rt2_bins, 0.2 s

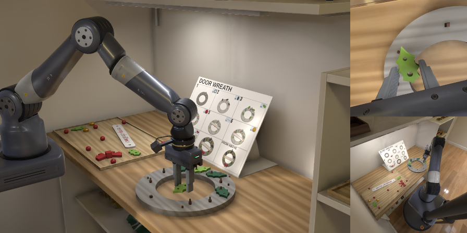R 394 -445 880, 0 0 -100, -16 99 0, 39. Base. Camera -245 -1414 1460, 51 80 -30, 84 -54 -3

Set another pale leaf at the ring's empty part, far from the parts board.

0 128 117 119 128 128 128 187 128 128 128
